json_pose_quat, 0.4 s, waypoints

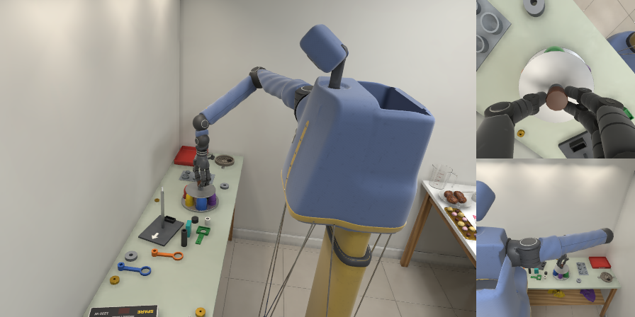R 553 -530 916, 0 0 -100, -57 82 0, 28, tips 0 -26 175, 15 25 177, -15 24 177. Base. Camera 406 1218 1979, -3 -89 -46, -100 -1 8
{"arm": {"position": [0.553, -0.530, 0.916], "rotation": [0.001, -0.299, 0.954, 0.001], "gripper": 0.028, "thumb": [0.000, -0.026, 0.175], "index": [0.015, 0.025, 0.177], "middle": [-0.015, 0.024, 0.177]}, "base": [0.000, 0.000, 0.000]}

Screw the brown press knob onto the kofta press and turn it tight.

{"arm": {"position": [0.552, -0.531, 0.916], "rotation": [0.001, 0.084, 0.996, 0.002], "gripper": 0.013, "thumb": [0.000, -0.005, 0.167], "index": [0.015, 0.009, 0.172], "middle": [-0.015, 0.009, 0.172]}}
